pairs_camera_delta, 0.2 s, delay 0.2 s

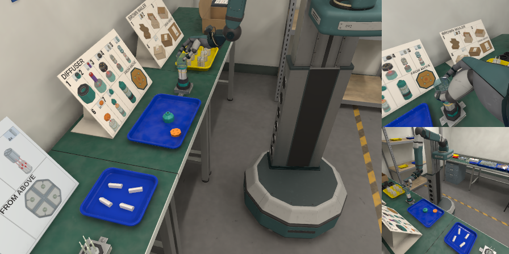R -38 -311 1268, -71 70 13, -43 -57 70, 26, tips 15 19 124, 15 75 125, 6 45 62. Base. Camera 758, -5 -76 -65

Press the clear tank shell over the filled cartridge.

position x=+2 y=+21 z=+18 grip=-15 thumb thumb_x=+0 thumb_y=+11 thumb_z=-2 index index_x=+1 index_y=-11 index_z=-2 middle middle_x=+0 middle_y=+0 middle_z=+0 | base forward=+0 left=+0 turn_left=+0.0
